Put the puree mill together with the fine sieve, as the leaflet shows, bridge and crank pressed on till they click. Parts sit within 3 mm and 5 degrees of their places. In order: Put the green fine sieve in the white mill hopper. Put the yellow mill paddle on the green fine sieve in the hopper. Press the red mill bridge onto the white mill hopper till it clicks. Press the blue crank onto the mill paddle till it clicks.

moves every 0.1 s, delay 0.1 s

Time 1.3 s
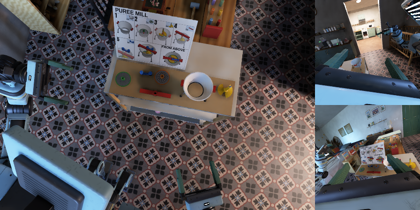C580 R527665226481505598597513518110e538730135 L423653294596507473472542414110e337717289

R500477500e501476500 L500477500e497475497
R500478500e501478500 L500478500e498476497
R500480500e500480500 L500480500e498479497
R500480500e500480500 L500480500e498479497
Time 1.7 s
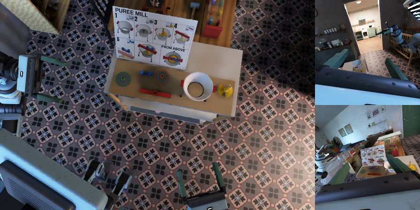C580 R527655226481505598597513518110e538721134 L423644294596507473472542414110e336707288

R500481500e499481500 L500481500e497479497
R501482500e499481500 L500481500e497479496
R501483501e498482499 L500483501e497479495
R500487501e496485499 L501488501e496483494
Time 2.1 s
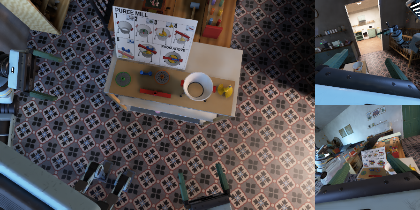C580 R528647226481505598597513518110e538712134 L423635294596507473472542414110e335697287

R500494501499500500500e497491500 L501494502499500500500e496489495
R500500501 L501500502
R501501501
hold
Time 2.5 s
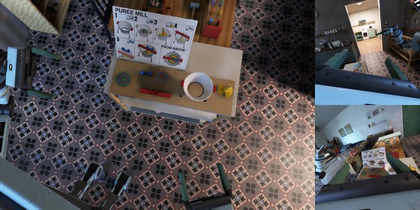C580 R528645227481506598597513518110e536708134 L423634295596507473472541413110e333693285

hold
hold
hold
B502497500
B506492500
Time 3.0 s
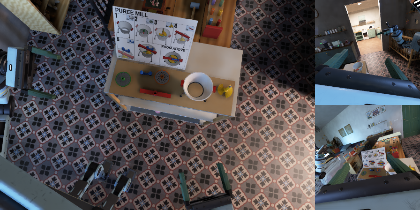C580 R528645227481506598597513518110e537708134 L423634295596507473472541413110e333693285

B510487500
B513482500
B516478500
B518475500
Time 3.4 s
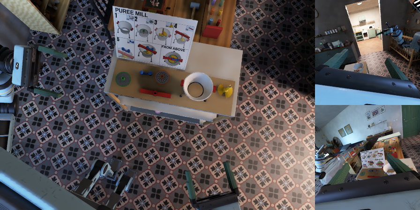C580 R534645229481506598597513518110e543708136 L429634296596507473472541413110e339693286

B521472500
B523469500
B524467499
B526464499
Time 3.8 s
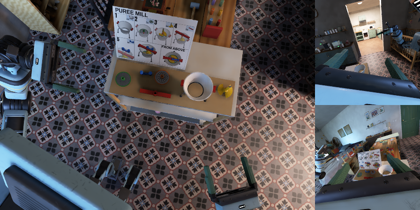C580 R548645232481506598597513518110e557708139 L443634300596507473472541413110e354693290

B527463500
B528463500
B528463500
B527463500
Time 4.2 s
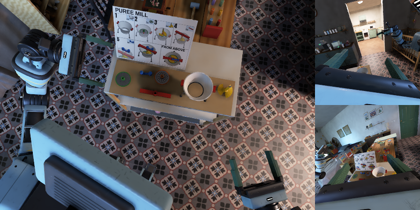C580 R568645236481506598597513518110e576708144 L463634304596507473472541413110e373693295

B526463500
B525465499
B524468500
B522471500
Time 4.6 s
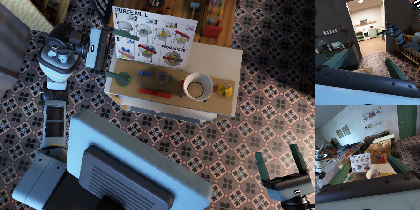C580 R587645241481506598597513518110e595708148 L482634309596507473472541413110e393693299

B519474500
B517477500
B514481500
B511485500
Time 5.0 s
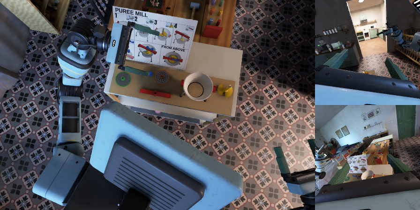C580 R601645244481506598597513518110e609708151 L496634312596507473472541413110e406693303

B507490500
B504495500
hold
hold
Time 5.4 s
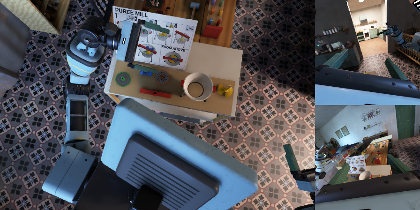C580 R607645246481506598597513518110e615708153 L502634314596507473472541413110e412693304

R499500500
L500500500
hold
hold
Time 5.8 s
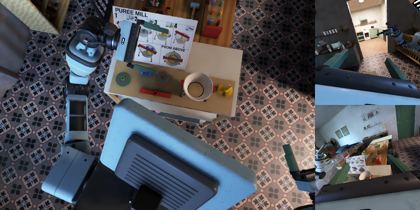C580 R606645246481506598597513518110e615708153 L502634314596507473472541413110e412693304

hold
L495511502499498504497
L489524505499496508493
L483537508498495512500
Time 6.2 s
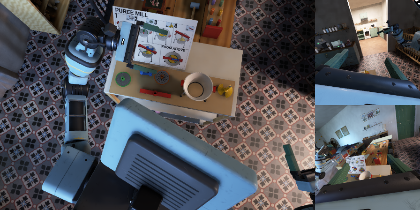C580 R606645246481506598597513518110e615708153 L500637314596511475472540412103e411693304

L479544510497494515495
L478548511497493516500
L477548511498493516495
L477549510498493517500
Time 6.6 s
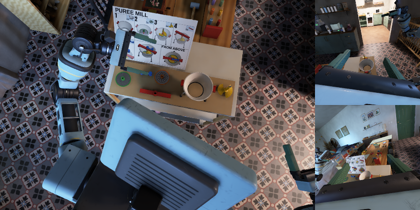C580 R606645246481506598597513518110e615708153 L492656319594530483473530409093e398696300

L477548510497492517495
L476548511497492517500
L476548510497493517496
L476547510497493516500
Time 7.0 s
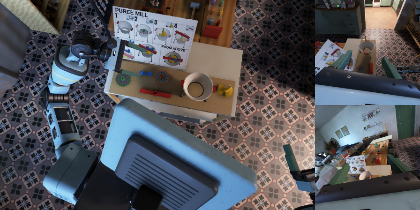C580 R606645246481506598597513518110e615708153 L481677323585552492478521405084e387697295

L476548510497493516495
L475548510497493517500
L475548510497492517495
L475548510498492517500
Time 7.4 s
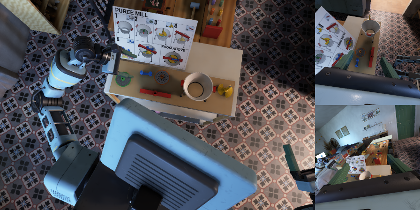C580 R606645246481506598597513518110e615708153 L471698328570571497484512402074e379697290

L474547510498493517495
L474546510497493516500
L475547510497492516496
L475547509497492517500
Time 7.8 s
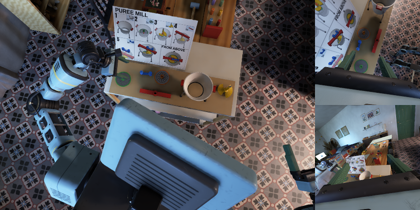C580 R606645246481506598597513518110e615708153 L459719332551586501493505400065e375698287

L476547509497493517495
L479547508498493517500
L482548507498493515500
L487544505499496509500
